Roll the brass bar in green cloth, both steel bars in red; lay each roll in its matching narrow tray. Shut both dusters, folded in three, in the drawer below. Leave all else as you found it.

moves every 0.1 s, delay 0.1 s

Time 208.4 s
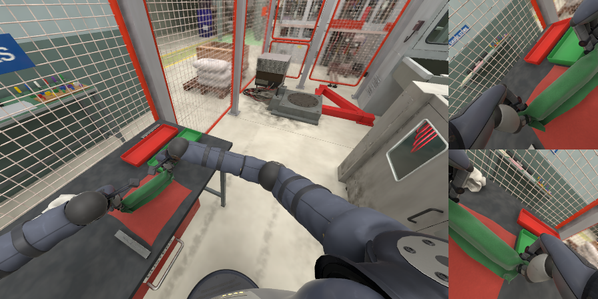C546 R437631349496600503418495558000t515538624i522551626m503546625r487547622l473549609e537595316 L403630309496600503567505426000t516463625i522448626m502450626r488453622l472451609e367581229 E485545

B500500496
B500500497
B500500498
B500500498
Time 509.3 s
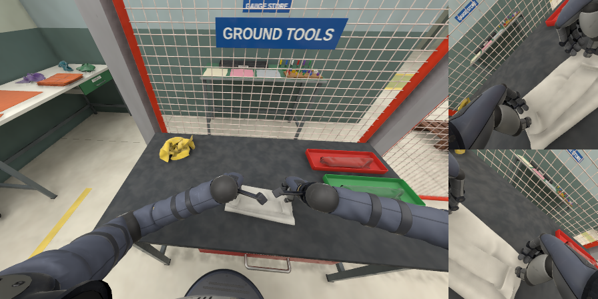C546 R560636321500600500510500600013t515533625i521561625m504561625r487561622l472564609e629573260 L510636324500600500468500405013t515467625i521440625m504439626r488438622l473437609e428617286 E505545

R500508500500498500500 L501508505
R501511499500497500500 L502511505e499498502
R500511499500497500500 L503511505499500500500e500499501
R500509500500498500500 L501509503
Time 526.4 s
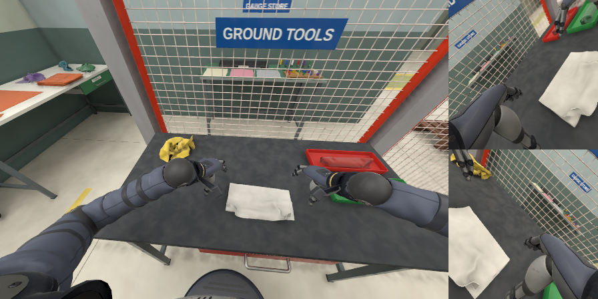C546 R569620321499600507480493598096t515488623i521604625m504606625r488607621l473603603e636560242 L492620328506599510444511418096t515512623i521395624m504394625r487394621l472395602e403606285 E505545

R485508497502501501500t500518502i500488501m500488500r500487500l500490505 L527507493502509498500t500487501i500513501m500512500r500513500l500509505
R484509497502501500500i500489500m500488500r500488500l500489504 L529509492502510497500t500485501i500514500m500512500r500513500l500510505
R483509497503500500500t500511500i500491499m500488500r500487500l500488502 L528510492502510497500t500487500i500512500m500512500r500513500l501510504
R484510497503500501500t499511500i500490500m500488500r500487500l500489501e496508511 L526510492502510497500t500488500i500512500m500512500r500513500l501511503
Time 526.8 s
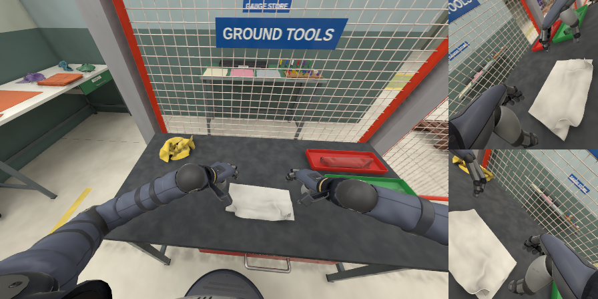C546 R562624320498599511481489598069t515506625i521590626m504591625r488591621l473588609e635564246 L505624325511599511433516427071t515496624i521411625m504409625r487410621l472407608e409610286 E505545

R486511497502500501500t500512500i500489500m500488500r500488500l499489500 L524510493503511497500t500487500i500513500m500512500r500513500l501511501
R488511498502500500500t500509500i500488500m500488500r500489500l499495500 L521510494503511497500t500488500i500511500m500512500r500511500l500511500
R489511497502500500500t500502500i500498500m500499500r500496500l500499500 L518510494502510497500t500496500i500501500m500501500r500504500l500505499
R491511497503501501500t501514497i500493499m500496499r500495500l500498500 L515510495502510497500t501486498i500506499m500503499r500503500l499505500e500499500
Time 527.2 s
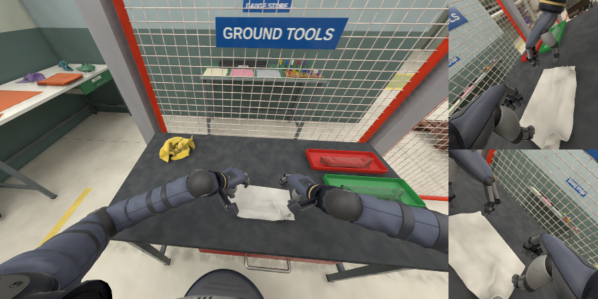C546 R557629319498599514482486597045t515518625i521577626m504578625r488577621l472579609e633568250 L515628322517598512423521440045t515483624i521424625m504422625r487424621l473421609e413612286 E505545

R493511498t500501500i500498500m500499500l500498500 L512511496502510497500t500498500i500502500m500504500
R495512498502500500500t501513497i500491498m500494499 L509511497502510497500t501490498i500508499m500506499l500502500
R496512498503500500500t499495501i500499501m500498501 L505512497502510497500t499504501i500499501m500502501
R498512498m500498500 L502512498502508497500m500501500
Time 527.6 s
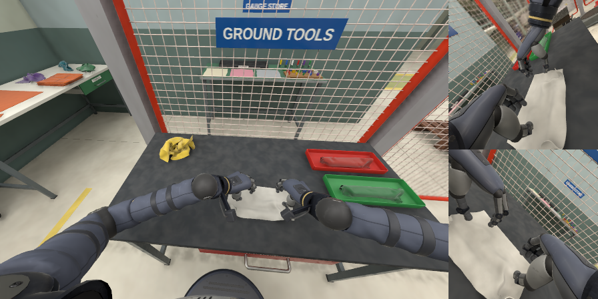C546 R554634318497598518482482597032t516527623i521572625m504575625r488575621l472577609e632572251 L519634320523597513415526453033t516475623i521429625m504425625r487425621l472423609e411611286 E505545

R500513498i500503501 L500513498501505498500
R501514498m500499500 L499514498i500499500
R501511498 L499512499t500501500
R502508498 L498508498
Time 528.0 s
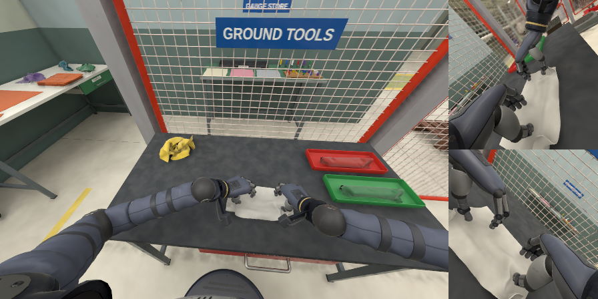C546 R554639317497598519482481597040t515520625i521574626m504575625r488575621l472577609e631574251 L519639320525596512414528457040t515480625i521426626m504426625r487425621l473423609e410611284 E505545

R503504497500501500500 L495504497
R504501495 L493501495
R504500494500501500500 L492500494
R506500493499501500500 L491500492
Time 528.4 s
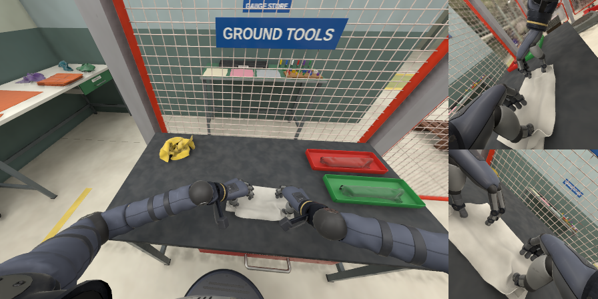C546 R556641315497598519483481597040t515520625i521574626m504574625r488575621l472577609e632575249 L517640318525596512414528457040t515481625i521426626m504426625r487425621l473423609e408612282 E505545

R507500491499501500500 L489500492
R507500491 L489500492
R506500491500501500500 L489500491
R506501491499502500500 L490500491
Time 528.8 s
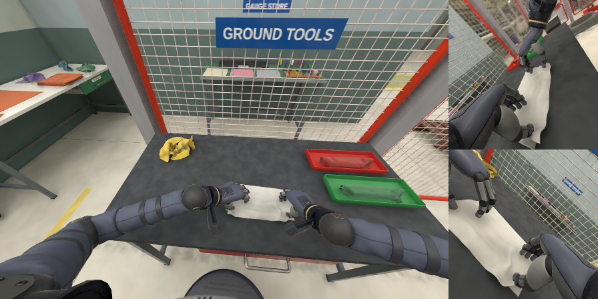C546 R559641312497598518485482597040t515520625i521574626m504574625r488575621l472577609e633573246 L512640315525596512414528457040t515481625i521426626m504426625r487425621l473423609e403611279 E505545

R506501490 L490501492
R506501490499501500500 L491501491
R506502489 L491502490
R505502489499502500500 L491501490
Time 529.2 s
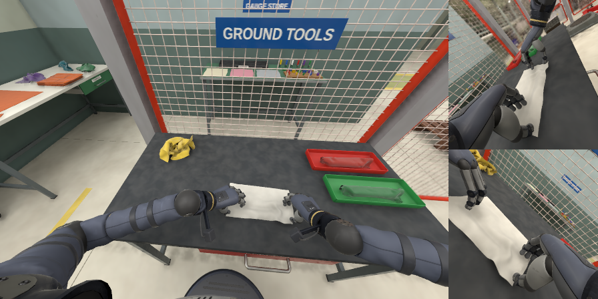C546 R562641307497599516487483598040t515520625i521574626m504574625r488575621l472577609e635570241 L508641310525596512414528457040t515481625i521426626m504426625r487425621l473423609e397610274 E505545

R505501491 L492501492
R504501493 L494500494
R503498496499501499500 L495498496500500501500
R503493498 L496494497499500502500
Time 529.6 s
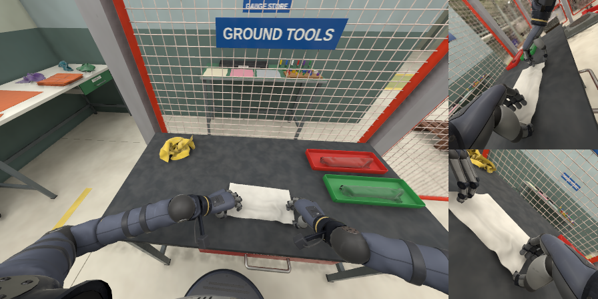C546 R564642304498599516489484598040t515520625i521574626m504574625r488575621l472577609e635569239 L505641307525596512414528457040t515481625i521426626m504426625r487425621l473423609e395609272 E505545

R503487499 L497488498
R502483499499500500500 L497483498499500502500
R501484500 L498483499
R501487502 L499486499
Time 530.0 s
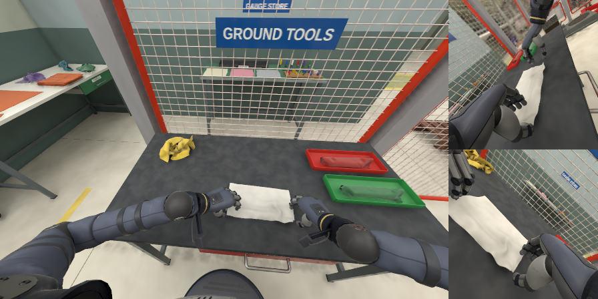C546 R565635303499599514489485598040t515520625i521574626m504574625r488575621l472577609e636565236 L503634306522597511413525457040t515481625i521426626m504426625r487425621l473423609e394607275 E505545

R500493502 L500492500
hold
L500500500
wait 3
R501496503499500500500 L493496504499496501500
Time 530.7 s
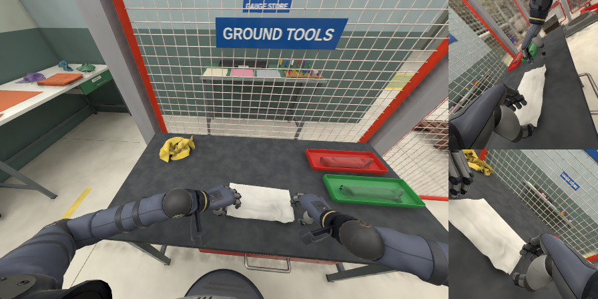C546 R565633304499599514489486598040t515520625i521574626m504574625r488575621l472577609e637564236 L503632306522597511413525457040t515481625i521426626m504426625r487425621l473423609e394606275 E505545

R502491506 L486492508499492502500
R502487508499500500500 L480489511498489502500
R502485509498500500500 L477487513498487502500
R502485510 L476487513498487503500
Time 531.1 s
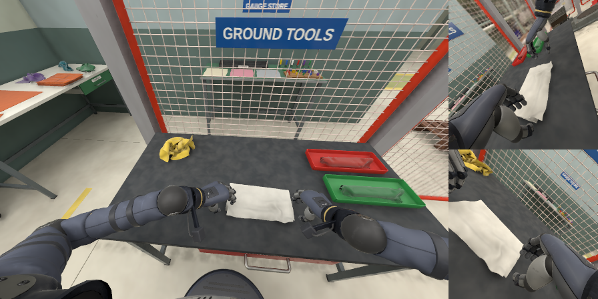C546 R565629306499599513489487599040t515520625i521574626m504574625r488575621l472577609e637563237 L496628310518598511419522445040t515481625i521426626m504426625r487425621l473423609e390604274 E505545

R503486511499500500500 L476487513498487503500
R504486511498500500500 L476486514498487503500e491488503
R503486511 L477487514498487503500e492488504
R502488509499500500500 L481489511499489502500
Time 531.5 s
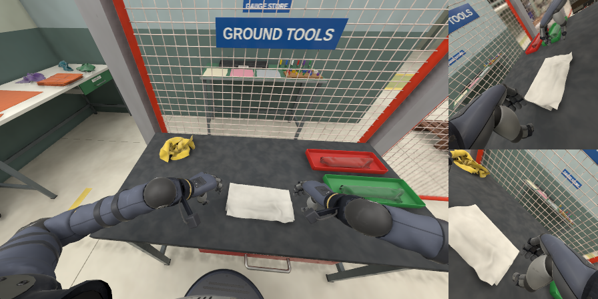C546 R567623311499600510489490599040t515520625i521574626m504574625r488575621l472577609e637561238 L485622316512599512431517429040t515481625i521426626m504426625r487425621l473423609e386599275 E505545

R501491506 L486492508499492502500
R501495503 L492496504
L498499501
L500500500500500500500
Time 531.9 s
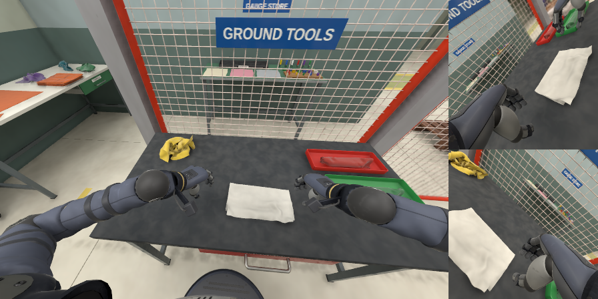C546 R567619313499600509489491599040t515520625i521574626m504574625r488575621l472577609e637561239 L480620319509599511438514423040t515481625i521426626m504426625r487425621l473423609e385597275 E505545

hold
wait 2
B500500501
B500500506
B500500513
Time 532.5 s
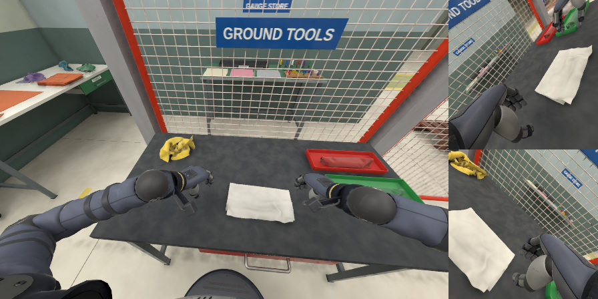C546 R567619313499600509489491599040t515520625i521574626m504574625r488575621l472577609e637561239 L480620319509599511438514423040t515481625i521426626m504426625r487425621l473423609e385597275 E505545

B500500520
R499500500 B500500525
B500500531
R499500500 B500500537
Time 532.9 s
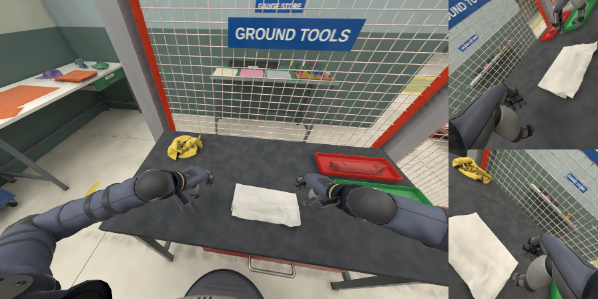C546 R567619313499600509489491599040t515520625i521574626m504574625r488575621l472577609e637561237 L480620319509599511438514423040t515481625i521426626m504426625r487425621l473423609e386597276 E505545

B500500543
R499500501 L499500500 B500500549
B500500554
B500500558
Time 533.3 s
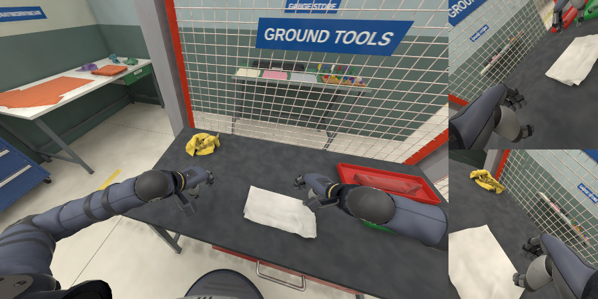C546 R567620314498600509489491599040t515520625i521574626m504574625r488575621l472577609e637561239 L480620319509599511438514423040t515481625i521426626m504426625r487425621l473423609e385597275 E505545

B500500562
B500500567
B500500571
L499500500 B500500574
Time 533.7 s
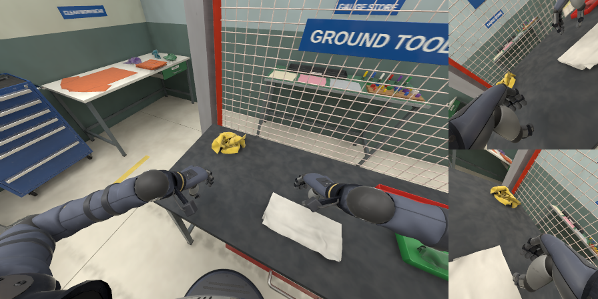C546 R567620314499600509489491599040t515520625i521574626m504574625r488575621l472577609e637561239 L480620319509599511438514423040t515481625i521426626m504426625r487425621l473423609e385597275 E505545

R499500500499499499500 L499500500500499500500 B500500576
B500500578
R500499500500500500500 L500499499 B500500580
B500500582
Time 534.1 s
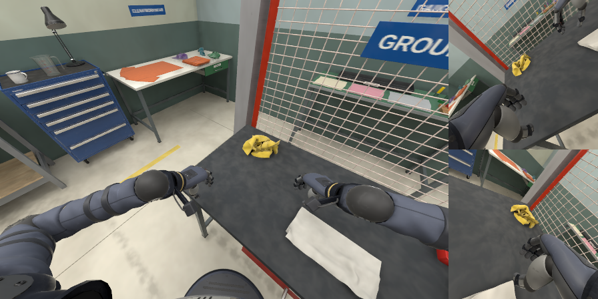C546 R567620314499600508489492599040t515520625i521574626m504574625r488575621l472577609e637561239 L480620319509599511439514422040t515481625i521426626m504426625r487425621l473423609e385597275 E505545

B500500583
B500500583
B500500582
B500500582
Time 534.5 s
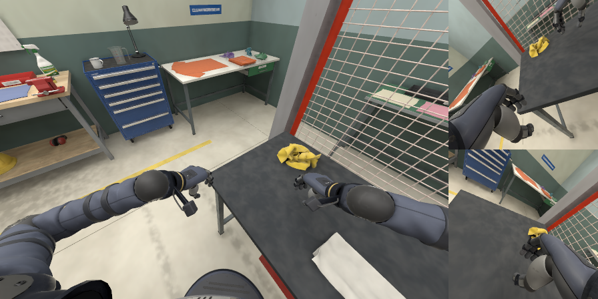C546 R567619314499600508489492599040t515520625i521574626m504574625r488575621l472577609e637561235 L480620319509599511439514422040t515481625i521426626m504426625r487425621l473423609e387597278 E505545

B500500581
B500500579
B500500577
B500500574
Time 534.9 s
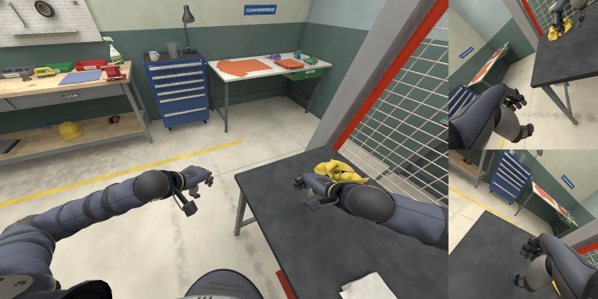C546 R567619314499600508489492599040t515520625i521574626m504574625r488575621l472577609e637561235 L480620319509599511439514422040t515481625i521426626m504426625r487425621l473423609e387597278 E505545

B500500571
B500500567
B500500563
B500500559
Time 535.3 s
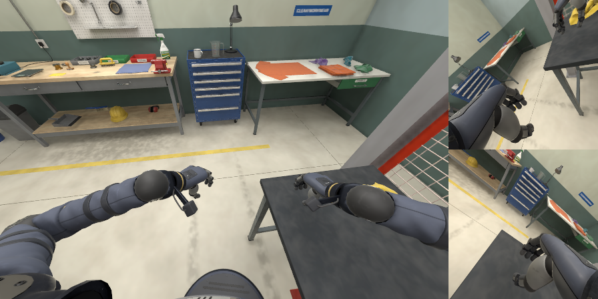C546 R567619314499600508489492599040t515520625i521574626m504574625r488575621l472577609e637561239 L480620319509599511439514422040t515481625i521426626m504426625r487425621l473423609e385597275 E505545

B500500554
L501500500 B500500549
B500500543
R501500499 B500500538
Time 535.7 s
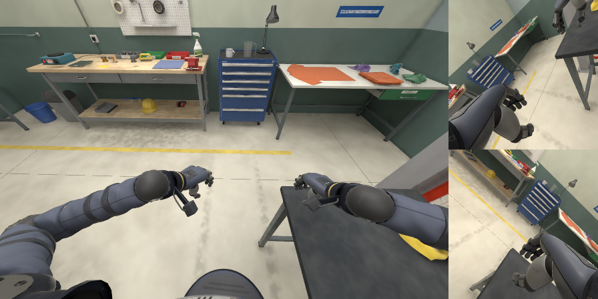C546 R567619314499600508489492599040t515520625i521574626m504574625r488575621l472577609e637561240 L480620319509599511439514422040t515481625i521426626m504426625r487425621l473423609e385597275 E505545

B500500532
B500500526
L500500500500501500500 B500500520
B500500513
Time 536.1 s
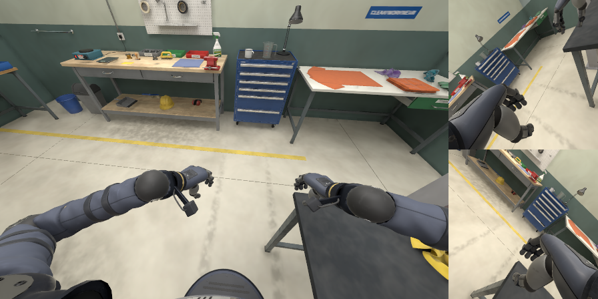C546 R567619313499600508489491599040t515520625i521574626m504574625r488575621l472577609e637561238 L480620319509599511439514422040t515481625i521426626m504426625r487425621l473423609e386597276 E505545

R501500500 L501500500 B500500507
B504500502
B514500500
B528500499
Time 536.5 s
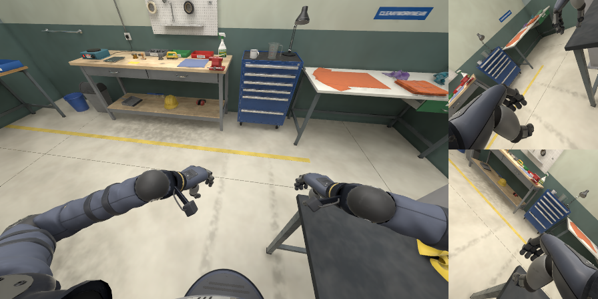C546 R567619314499600509489491599040t515520625i521574626m504574625r488575621l472577609e637561239 L480619319509599511438514423040t515481625i521426626m504426625r487425621l473423609e385597275 E505545

B542500499
B551500499
B555500499
R500500500 B555500499
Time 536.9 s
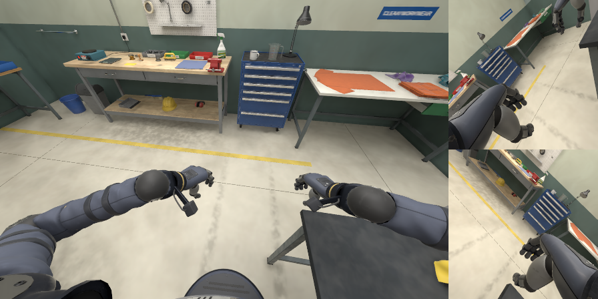C546 R567620313499600508489492599040t515520625i521574626m504574625r488575621l472577609e637561238 L480620319509599511438514423040t515481625i521426626m504426625r487425621l473423609e385597274 E505545

B551500500
B542500500
B529500500
B514500500
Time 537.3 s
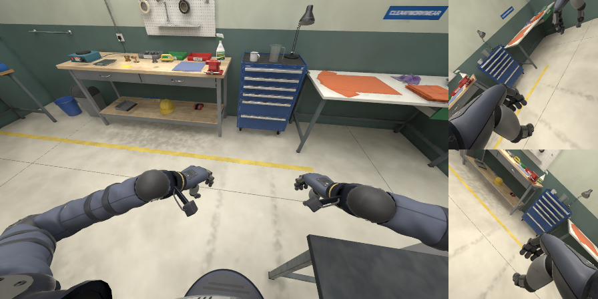C546 R567620313499600508489492599040t515520625i521574626m504574625r488575621l472577609e637561237 L480620318509599511438514423040t515481625i521426626m504426625r487425621l473423609e385597273 E505545

B503500498
B500500493
B500500486
B501500479
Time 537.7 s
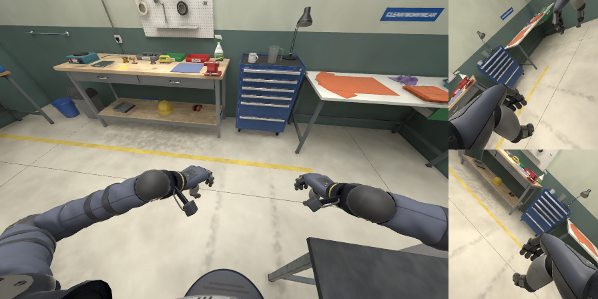C546 R567619314499600509489491599040t515520625i521574626m504574625r488575621l472577609e637561241 L480619319509599511438514423040t515481625i521426626m504426625r487425621l473423609e385597275 E505545

R501502502 B502500473
B502500467
R501499498 L501499499 B502500461
B503500456
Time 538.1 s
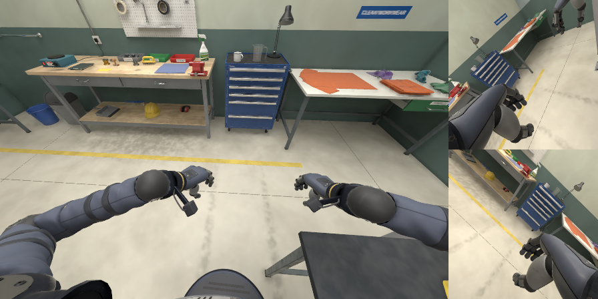C546 R568620313499600508489492599040t515520625i521574626m504574625r488575621l472577609e637561239 L480620319509599511438514423040t515481625i521426626m504426625r487425621l473423609e385597275 E505545

B504500451
R500501501500501500500 B504500446
B504500441
B504500436
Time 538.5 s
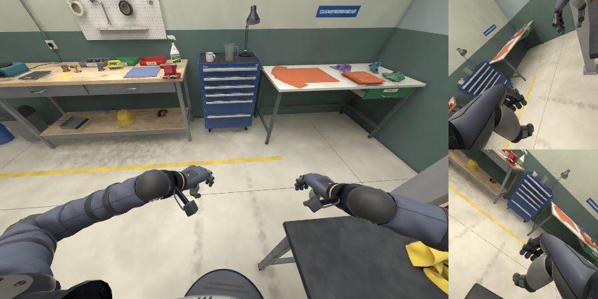C546 R568620313499600508490491599040t515520625i521574626m504574625r488575621l472577609e636561241 L480620319509599511438514423040t515481625i521426626m504426625r487425621l473423609e384597272 E505545

R501499499 B504500432
B504500429
L501500500 B505500426
R500500500 B505500423
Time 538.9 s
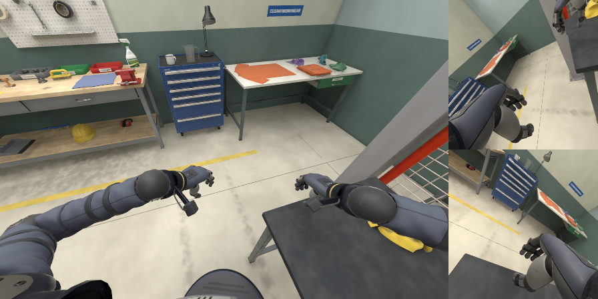C546 R568619313499600509490491599040t515520625i521574626m504574625r488575621l472577609e637561239 L480620319509599511438514423040t515481625i521426626m504426625r487425621l473423609e386597275 E505545

B505500420
B506500419
B506500418
B505500417
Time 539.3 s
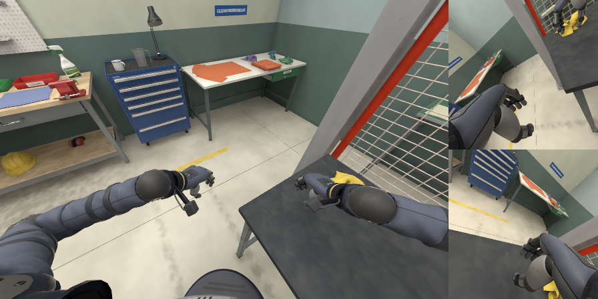C546 R568619313499600509490491599040t515520625i521574626m504574625r488575621l472577609e636561243 L480620319509599511438514423040t515481625i521426626m504426625r487425621l473423609e384597272 E505545

B505500416
B506500417
B506500418
B506500419
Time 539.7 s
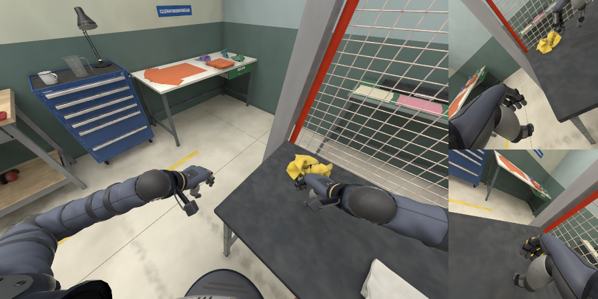C546 R568619313499600509490491599040t515520625i521574626m504574625r488575621l472577609e637561239 L480620319509599511438514423040t515481625i521426626m504426625r487425621l473423609e386597275 E505545

B505500420
B505500423
B505500426
B505500429
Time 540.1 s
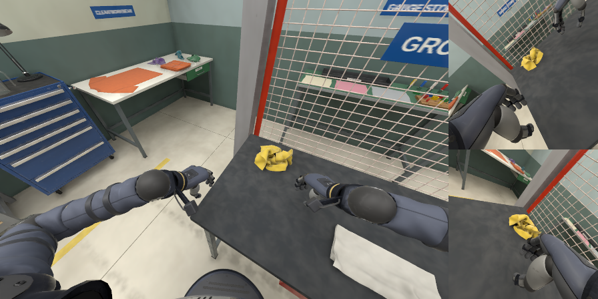C546 R568619313499600509490491599040t515520625i521574626m504574625r488575621l472577609e636561242 L480620319509599511438514423040t515481625i521426626m504426625r487425621l473423609e384597272 E505545

B505500433
B505500438
B504500442
B503500447
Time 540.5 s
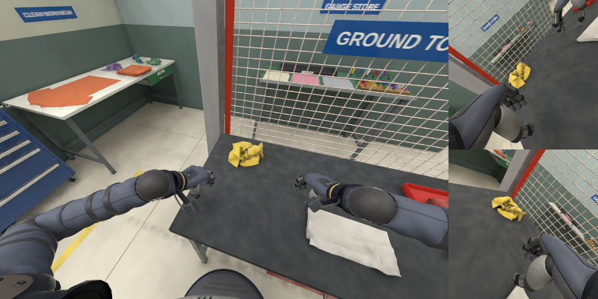C546 R568619313499600509490491599040t515520625i521574626m504574625r488575621l472577609e636560241 L480620319509599511438514423040t515481625i521426626m504426625r487425621l473423609e384597272 E505545

L499500499 B503500453
B503500458
R499500500 B503500464
B502500470
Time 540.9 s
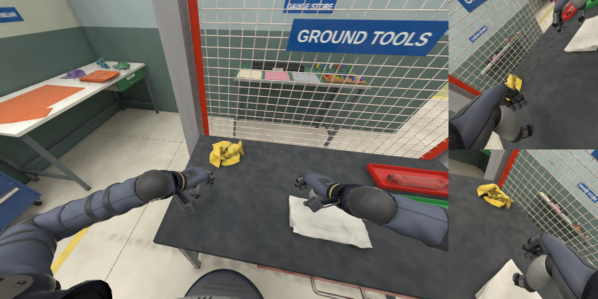C546 R568619313499600509490491599040t515520625i521574626m504574625r488575621l472577609e637561239 L480620319509599511438514423040t515481625i521426626m504426625r487425621l473423609e385597275 E505545

R499500500 B502500476
B502500482
R499500501 L499499500 B501500488
R499500501
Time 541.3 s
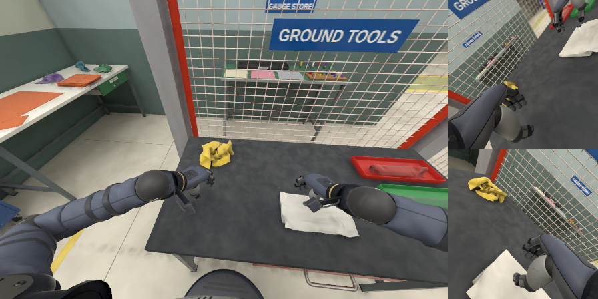C546 R567620313499600509490491599040t515520625i521574626m504574625r488575621l472577609e637561239 L480620319509599511438514423040t515481625i521426626m504426625r487425621l473423609e385597275 E505545

L499500500
hold
hold
hold
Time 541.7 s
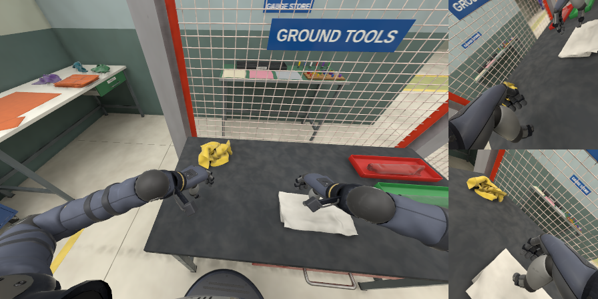C546 R567619313499600509490491599040t515520625i521574626m504574625r488575621l472577609e637561239 L480620319509599511438514423040t515481625i521426626m504426625r487425621l473423609e385597275 E505545

R494498509501498500500 L496498507500501500500
R486496519502495501500 L491496515501503499500
R480494527503494501500 L487495522501504499500
R476494531503493501500 L485494524501504499500
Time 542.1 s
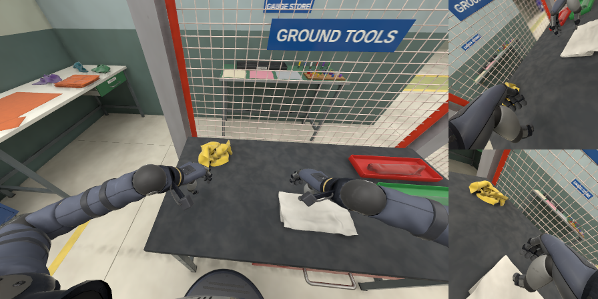C546 R563618319498599511485489598040t515520625i521574626m504574625r488575621l472577609e636563244 L477619324510599512436515425040t515481625i521426626m504426625r487425621l473423609e383595275 E505545

R475494531503492501500 L486494524501504499500
R475495530504492501500 L487495523501504499500
R474497529504493501500 L488497523501505499500
R473498528503493501500 L489498522501505499500
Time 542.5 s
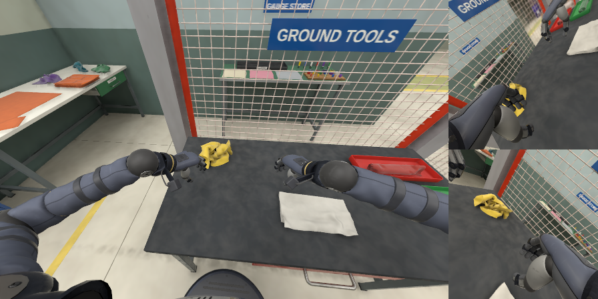C546 R550616335495599515472484595040t515520625i521574626m504574625r488575621l472577609e629569261 L471616335512599512430517430040t515481625i521426626m504426625r487425621l473423609e379588275 E505545

R472499528503492501500e483505530 L490499521500504499500
R471499528502492501500 L490500520500504500500
R470499527501492501500 L491500519500505500500
R470500525501492500500 L492500519500505500500
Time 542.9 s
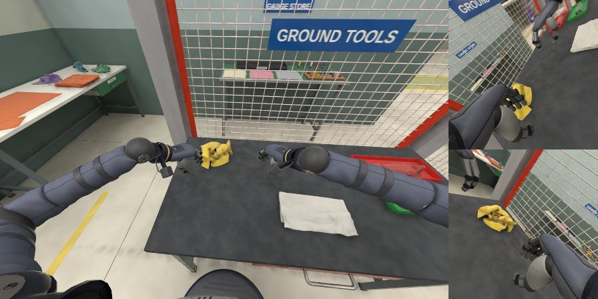C546 R539616346492598517463481591040t515520625i521574626m504574625r488575621l472577609e623571272 L467616343513598512426517434040t515481625i521426626m504426625r487425621l473423609e378586276 E505545

R469500525502492500500 L492500518501505500500
R469500524502493501500 L493500517501504500500
R474500519502494501500 L495500514500503500500
R481500514501496501500 L497500509500503500500
